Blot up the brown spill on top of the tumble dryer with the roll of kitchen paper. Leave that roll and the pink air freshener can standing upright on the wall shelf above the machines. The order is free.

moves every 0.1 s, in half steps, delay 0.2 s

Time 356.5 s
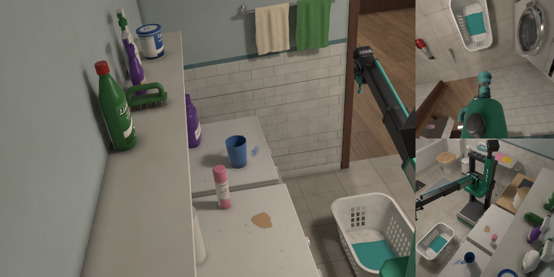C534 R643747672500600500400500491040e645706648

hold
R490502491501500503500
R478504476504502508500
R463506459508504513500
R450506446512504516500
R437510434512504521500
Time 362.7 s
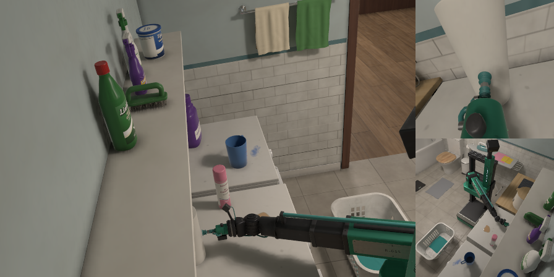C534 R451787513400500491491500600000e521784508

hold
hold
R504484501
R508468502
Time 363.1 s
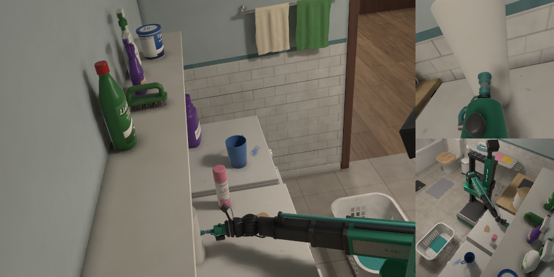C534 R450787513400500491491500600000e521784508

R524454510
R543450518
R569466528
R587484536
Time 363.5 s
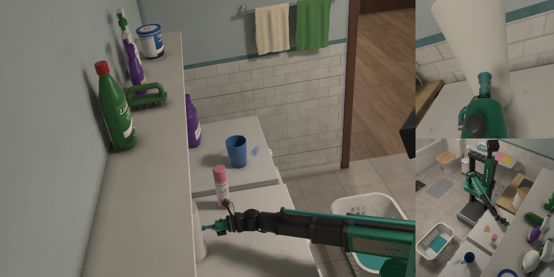C534 R455780516400500491491500600000e526777509

R601498545
R603500545
R604502543
R604502543
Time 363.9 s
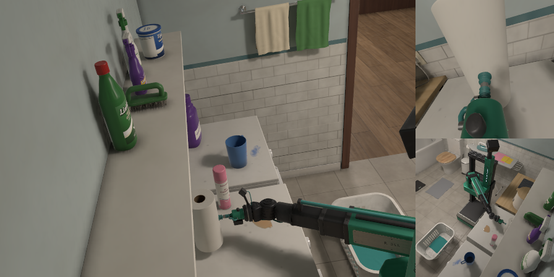C534 R474778524400500491491500600000e544775516

R606500544
R606500544
R604500543
R605500546
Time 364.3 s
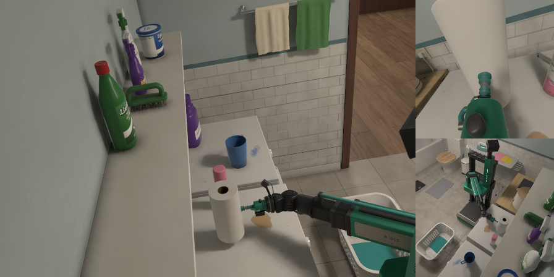C534 R496778533400500491491500600000e563775522

R603500545
R600504542
R587514536
R572524531
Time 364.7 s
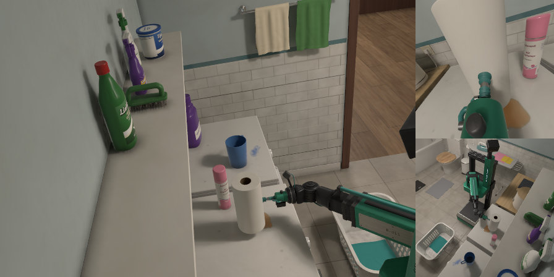C534 R517779542400500491491500600000e582775528

R546532521
R524536512
R509532505
R504522501
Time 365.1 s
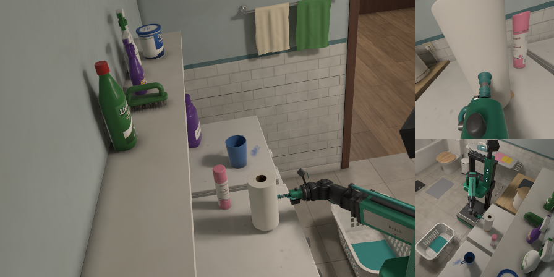C534 R528785547400500491491500600000e591780532

R500510500
hold
R496488507
R491478516
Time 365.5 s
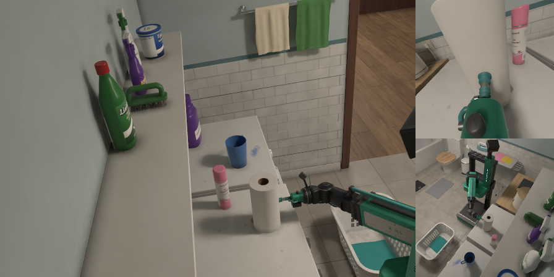C534 R528787547400500491491500600000e591783532

R483482534
R479498548
R483514539
R493520517
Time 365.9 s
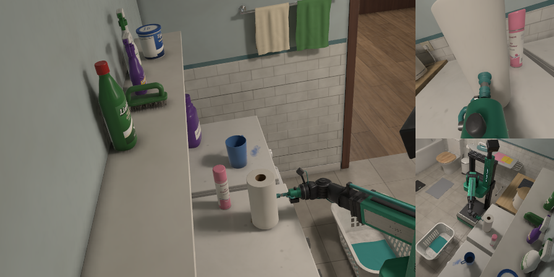C534 R525785553400500491491500600000e588781538

R500514500
hold
hold
R500484500
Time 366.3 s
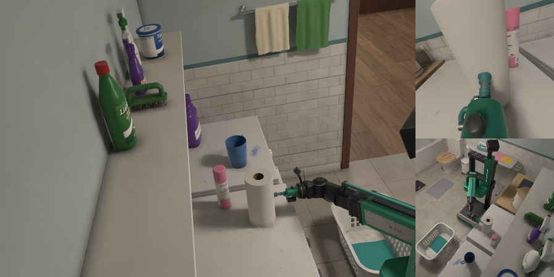C534 R525787556400500491491500600000e587783540

R500464500
R501440498
R499424497
R495406494
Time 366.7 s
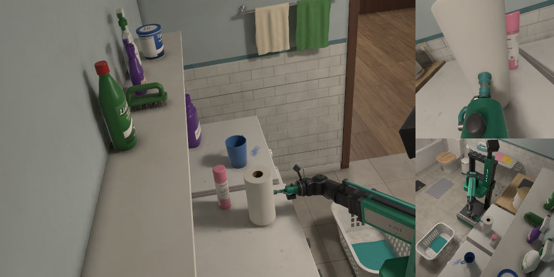C534 R525781556400500491491500600000e587777540

R492394493
R487386488
R484386484
R483386482
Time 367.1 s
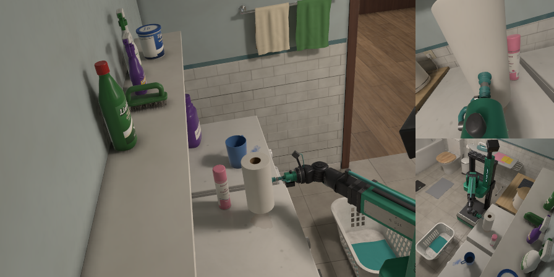C534 R523760554400501491491500600000e586760538

R480388483
R480388483
R479386481
R481386481
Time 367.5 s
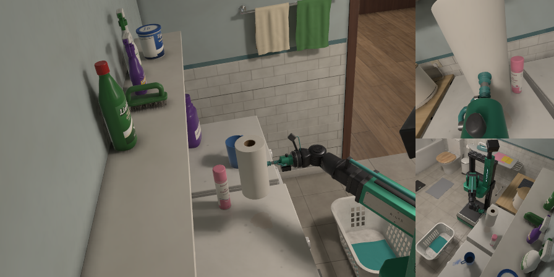C534 R519737550400501491491500600000e583741536

R481386481
R481386481
R481386481
R479386481
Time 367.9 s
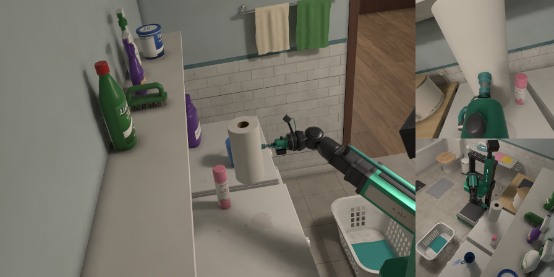C534 R515714547400501492492500600000e579722533

R479388481
R481390481
R481386481
R479386481
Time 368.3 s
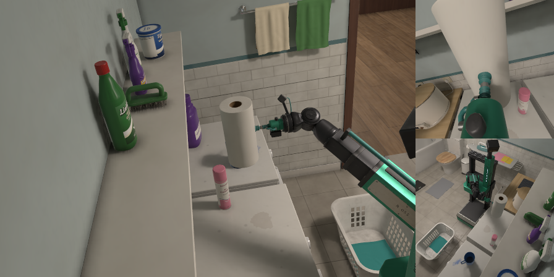C534 R511691543400501492492500600000e575702531

R479386481
R479386481
R481386481
R481388481
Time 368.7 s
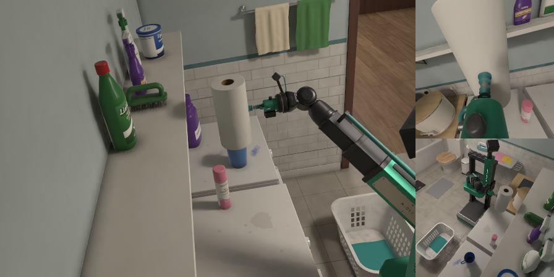C534 R507667538400500492492500600000e570681529

R479388481
R475388479
R471388480
R457396478
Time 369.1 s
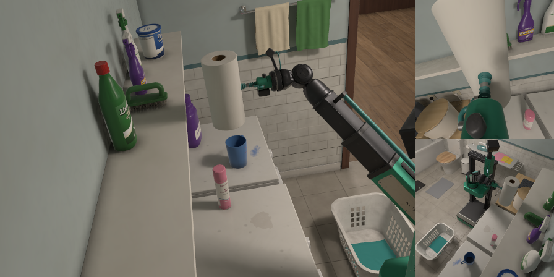C534 R502644535400500492492500600000e565660526

R440406477
R419426476
R406448479
R395474479
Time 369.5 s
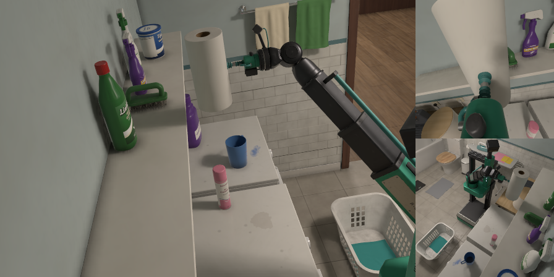C534 R491625530400500492492500600000e553642523

R388494481
R388510483
R394518483
R414532487
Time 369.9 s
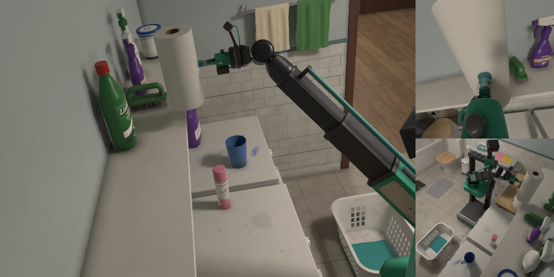C534 R468623526400500491491500600000e533639520

R438546491
R468550496
R487542496
R496526499
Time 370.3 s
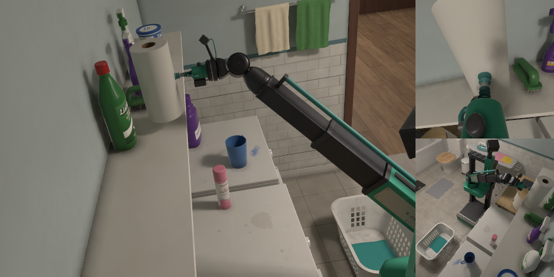C534 R454631524400500491491500600000e520646519

hold
hold
R502498501
hold
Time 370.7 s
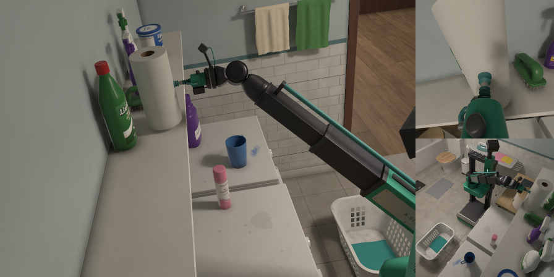C534 R454634523400500491491500600000e520649518

hold
R500502500
R500506500
R500510500
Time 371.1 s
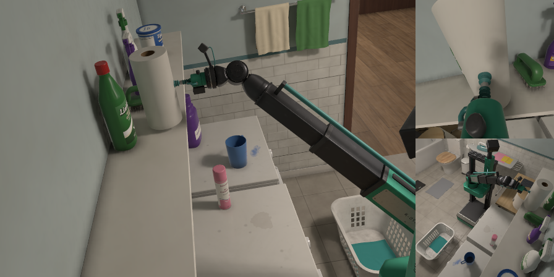C534 R454635523400500491491500600000e520649518

R500512500
R500512500
R500510500
R500512500
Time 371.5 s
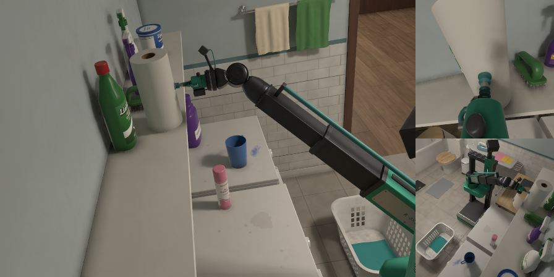C534 R454637523400500491491500600000e520652518

R500514500
R498500499500500500500
hold
hold
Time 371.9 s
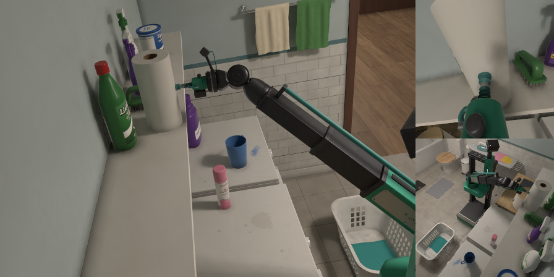C534 R454637523400499492492500600000e520653518

hold
hold
hold
R500500500500498500530
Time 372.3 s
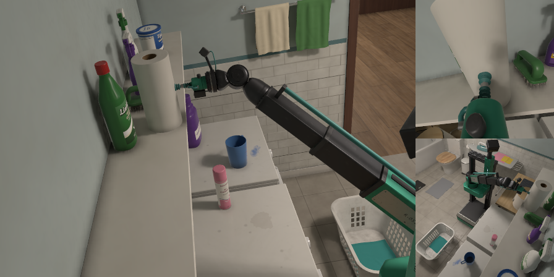C534 R454637523400500492492500600000e520652518

hold
R500502500
hold
hold
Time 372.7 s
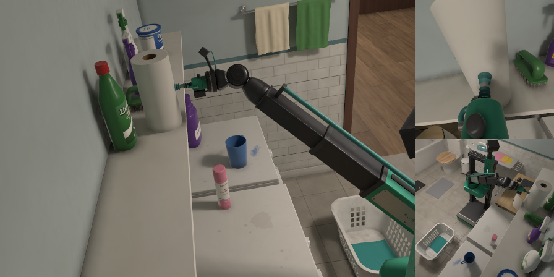C534 R454638523400500491491500600040e520652519

hold
hold
hold
R516502503
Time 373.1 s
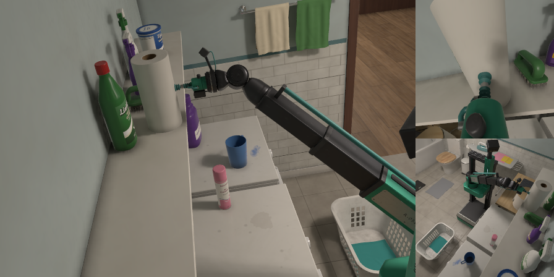C534 R454638523400500491491500600040e520653519

R534504505
R554508507
R568516509
R581530515
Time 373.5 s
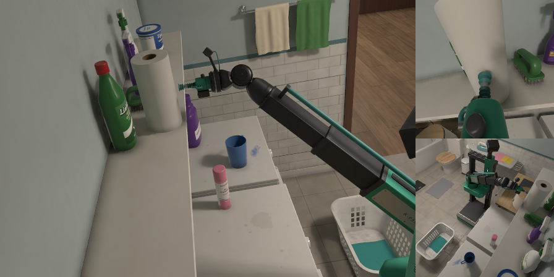C534 R460639524400500491491500600040e525654519

R588544522
R583562529
R571578533
R553588538
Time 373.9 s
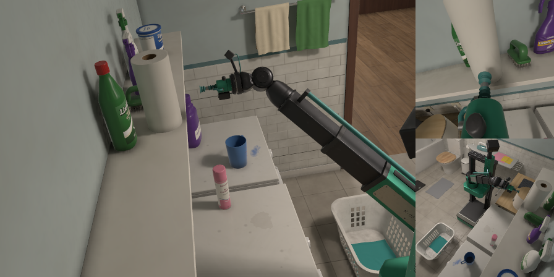C534 R477647528400500491491500600040e541663522

R539596542
R528600543
R520602542
R518602541
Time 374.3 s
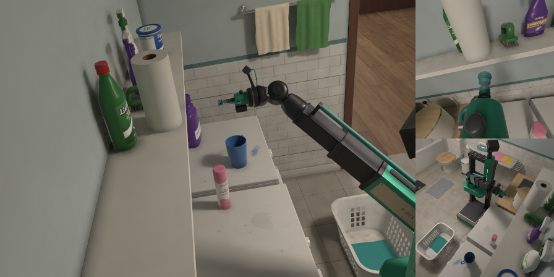C534 R486667537400499491491500600040e551680528

R518602543
R518604543
R518606543
R516602543
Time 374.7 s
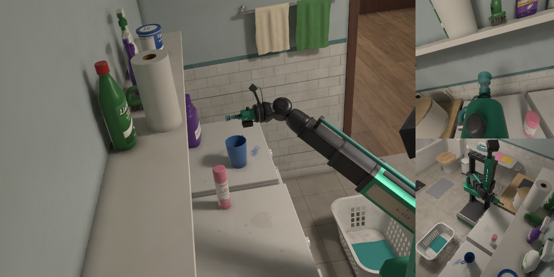C534 R489688546400499491491501600040e554699535

R518604543
R516602543
R518604541
R518604543
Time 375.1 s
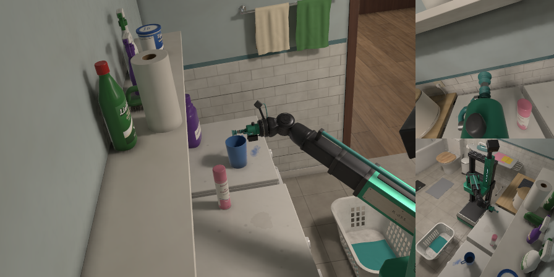C534 R492709554400499491491500600040e558718542

R518604543
R518604543
R516602541
R518602543
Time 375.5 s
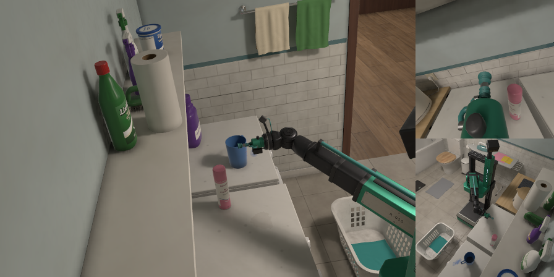C534 R496731563400499491491500600040e561736550

R516602543
R516604543
R513602540
R507604536501500498500
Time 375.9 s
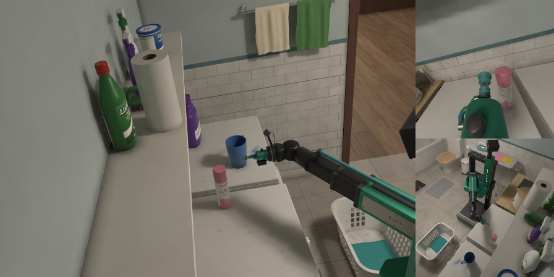C534 R499752572400499491491500600040e564754557

R504608535
R495604530
R486598523
R481584513
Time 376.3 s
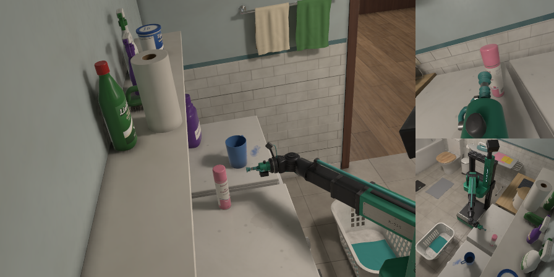C534 R500774579400500491491500600040e564772564

R479570508
R480552502
R483534501
R490518499
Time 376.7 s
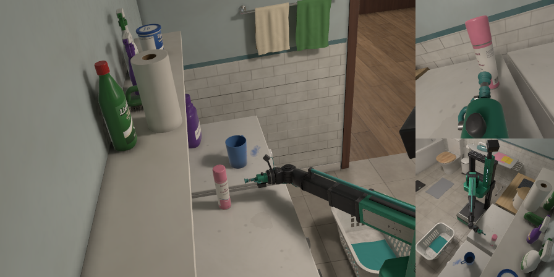C534 R496789581400500491491500600040e560785566

hold
hold
hold
hold
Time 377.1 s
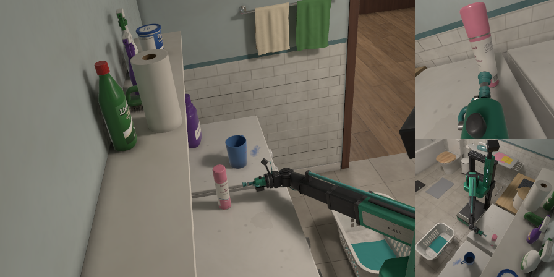C534 R495791581400500491491500600040e558787566

R485500500500500500460
R467500498
R453500496
R445498495
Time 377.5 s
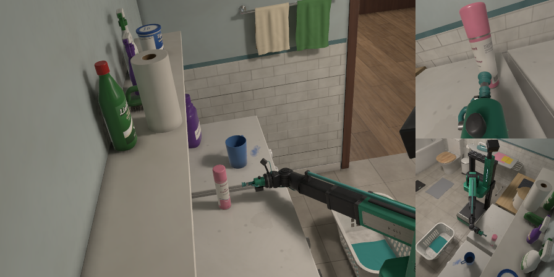C534 R492791581400500491491500600040e556787566

R447498494
R453500496
R461500496
R471500497
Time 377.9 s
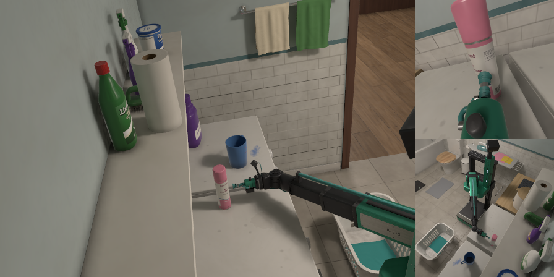C534 R481791580400500491491500600000e546787566

R484500499
hold
hold
hold
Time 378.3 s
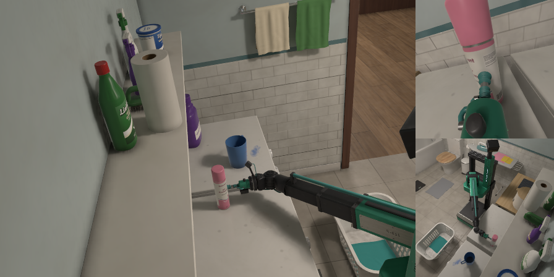C534 R477791579400500491491500600000e542787566

R500482500
R500462500
R503440499
R503424497
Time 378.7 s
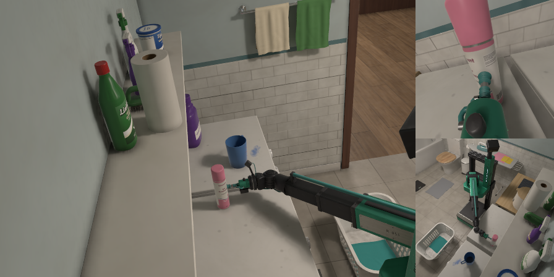C534 R477788579400500491491500600000e542784566

R506408489
R509396480
R514394469
R517394459
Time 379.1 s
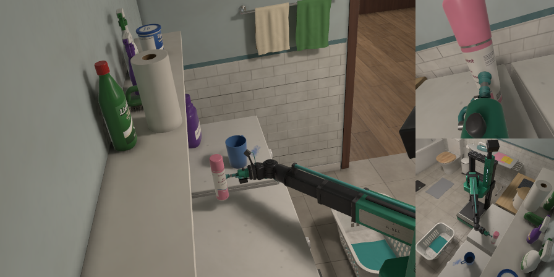C534 R478770577400500491491500600000e544769564

R519398454
R522398450
R521396448
R519396447
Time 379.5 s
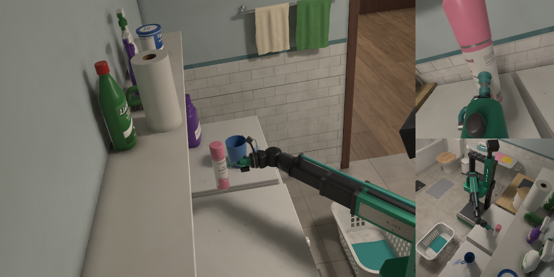C534 R482749568400500491491500600000e548750555

R515400446
R513400445
R511400445
R509398444
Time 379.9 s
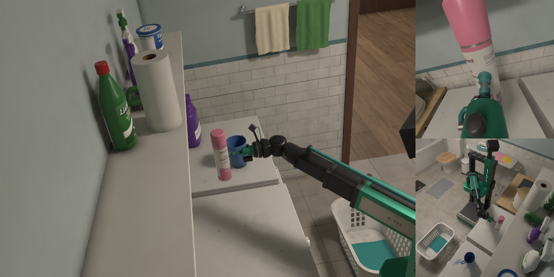C534 R486728557400501491491500600000e552733545

R506400443
R506402443
R504400442
R502402442
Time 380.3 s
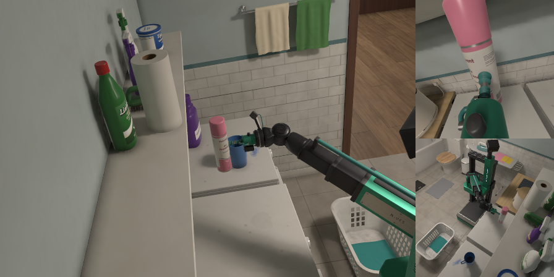C534 R487707545400501491491500600000e553715535

R500398441
R500400439
R500400439
R500400439
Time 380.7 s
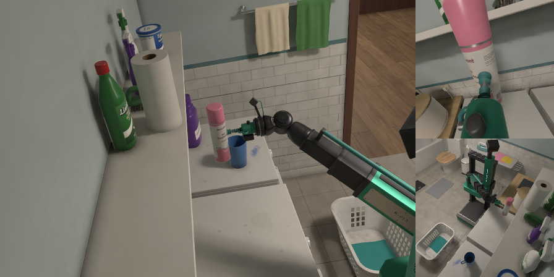C534 R488687533400500491491500600000e554698525

R500402441
R500402441
R500400441
R500402441
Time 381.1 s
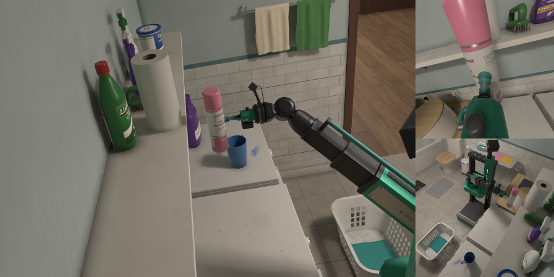C534 R488667521400500491491500600000e553680514

R498402441
R497400438
R490406438
R479408435
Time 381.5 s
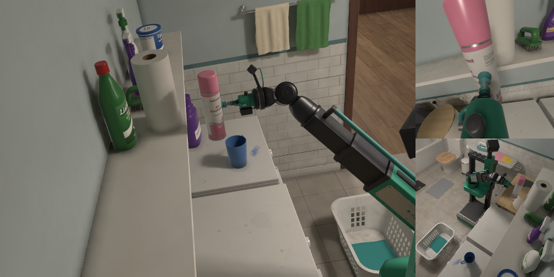C534 R487646509400500491491500600000e552663504

R460420433
R441436433
R421462439
R408486448
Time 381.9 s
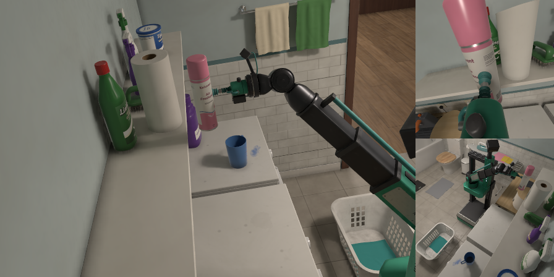C534 R480630495400500491491500600000e545647493

R397504453
R402516458
R420534466
R444548478
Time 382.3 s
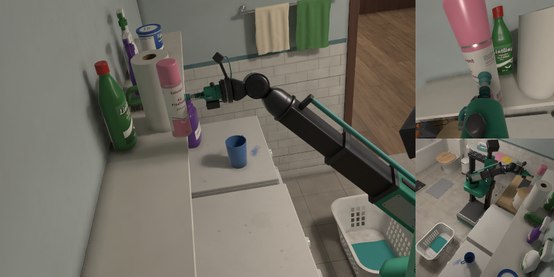C534 R460629484400500491491500600000e526646484

R470550488
R487544494
R499530497
R500520500
